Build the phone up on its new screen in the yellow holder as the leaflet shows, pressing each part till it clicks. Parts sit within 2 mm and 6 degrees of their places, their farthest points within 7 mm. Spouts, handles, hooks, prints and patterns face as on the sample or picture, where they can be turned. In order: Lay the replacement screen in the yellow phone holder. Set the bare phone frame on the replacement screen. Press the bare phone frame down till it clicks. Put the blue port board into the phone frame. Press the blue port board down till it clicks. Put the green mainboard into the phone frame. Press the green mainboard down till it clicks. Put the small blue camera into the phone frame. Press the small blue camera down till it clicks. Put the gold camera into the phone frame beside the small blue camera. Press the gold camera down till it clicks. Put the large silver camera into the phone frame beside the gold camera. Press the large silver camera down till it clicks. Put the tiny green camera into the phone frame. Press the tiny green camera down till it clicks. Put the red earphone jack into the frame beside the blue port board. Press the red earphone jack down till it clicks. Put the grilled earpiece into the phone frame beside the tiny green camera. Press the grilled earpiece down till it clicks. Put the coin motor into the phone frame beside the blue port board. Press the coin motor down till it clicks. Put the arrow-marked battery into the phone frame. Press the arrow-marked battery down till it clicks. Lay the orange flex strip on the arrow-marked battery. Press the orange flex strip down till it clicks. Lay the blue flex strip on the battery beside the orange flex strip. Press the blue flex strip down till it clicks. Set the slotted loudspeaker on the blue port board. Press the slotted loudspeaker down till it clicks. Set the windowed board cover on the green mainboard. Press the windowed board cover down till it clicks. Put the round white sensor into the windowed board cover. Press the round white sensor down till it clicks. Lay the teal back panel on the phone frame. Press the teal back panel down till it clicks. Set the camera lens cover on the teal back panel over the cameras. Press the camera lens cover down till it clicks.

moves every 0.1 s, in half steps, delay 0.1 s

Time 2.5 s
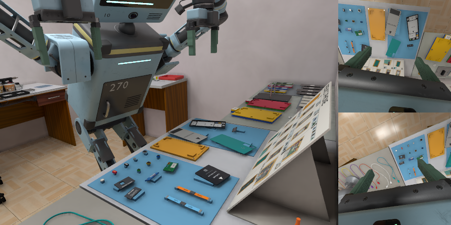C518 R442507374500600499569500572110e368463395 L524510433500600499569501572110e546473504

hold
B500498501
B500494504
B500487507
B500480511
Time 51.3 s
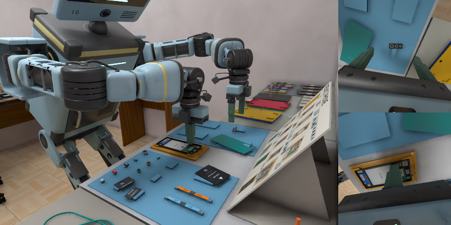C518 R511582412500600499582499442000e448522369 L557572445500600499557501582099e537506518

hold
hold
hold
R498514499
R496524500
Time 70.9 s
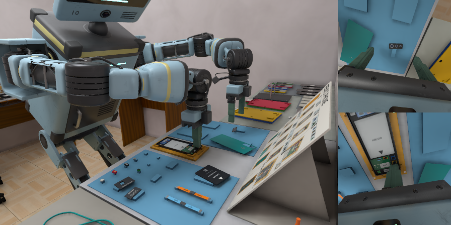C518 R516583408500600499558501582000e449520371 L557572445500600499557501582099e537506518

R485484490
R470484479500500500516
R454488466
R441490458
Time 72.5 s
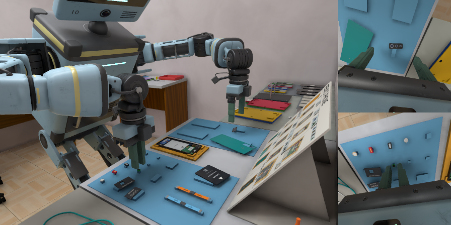C518 R471581378500600499557501582016e406517340 L557572445500600499557501582099e537506518

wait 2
R503506499
R503514499500498500500
R500514500
R500510500
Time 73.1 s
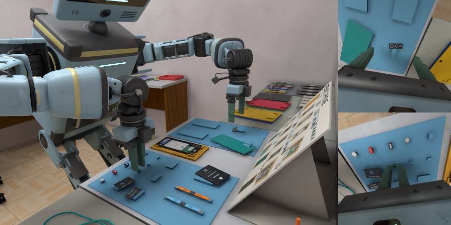C518 R471582378500600499557501582016e406518340 L557572445500600499557501582099e537506518

hold
hold
hold
R500500500500500500491
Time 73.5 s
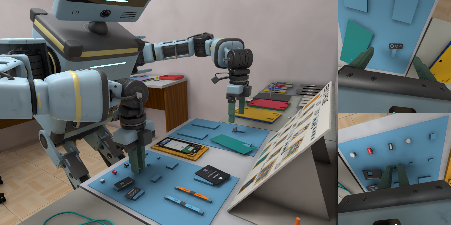C518 R471584378500600499556501583016e406519340 L557572445500600499557501582099e537506518

hold
hold
hold
R500502500500500500497
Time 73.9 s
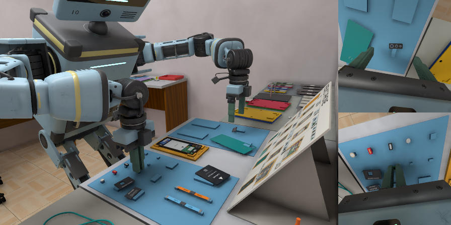C518 R471584378500600499556501583007e406519340 L557572445500600499557501582099e537506518

hold
hold
R500492500
R504482502
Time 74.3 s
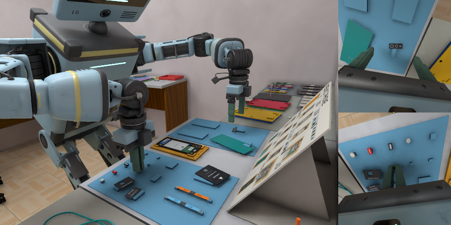C518 R471584378500600499556501583007e406519340 L557572445500600499557501582099e537506518

R516480508
R531484518
R550488529
R565490536
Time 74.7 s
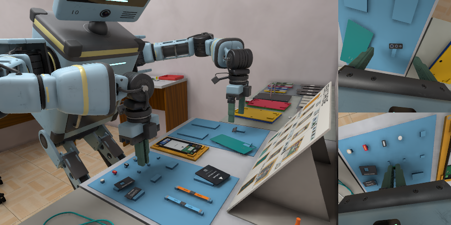C518 R478579381500600499556501583007e413518342 L557572445500600500557501582099e537506518

R576494541e578492536
R583496545500502500500
R586498547
R584500548
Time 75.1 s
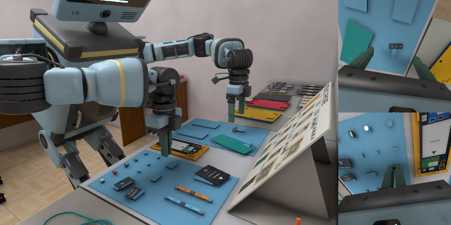C518 R495578390499600499557501582007e430517352 L558572445500600499557501582099e537506518

R575504543
R565508536
R544512524
R524512514
